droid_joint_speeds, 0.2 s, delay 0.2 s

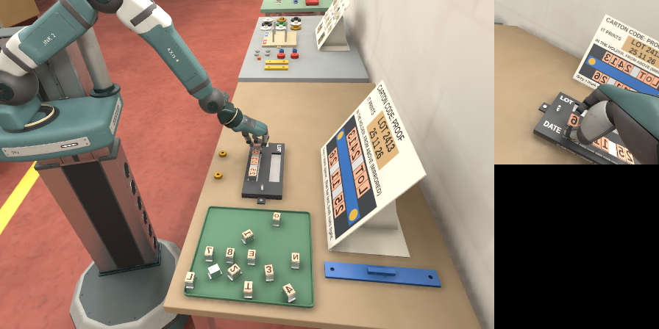R joints -89 51 101 -12 26, 45 618 58, -27 10 -96, 38 93 -1, 11, tips 16 28 125, 15 65 125, 7 44 70. Torso joints 765. Base. Camera 884 462 671, -77 11 -63, 18 98 -5

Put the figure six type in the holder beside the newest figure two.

[-0.01, 0.01, 0.00, 0.00, 0.00, 0.92, 0.000, 0.000, 0.000, 0.000, 0.000, 0.000, 0.000, 0.000, 0.000, 0.000, 0.000, 0.000, 0.00]
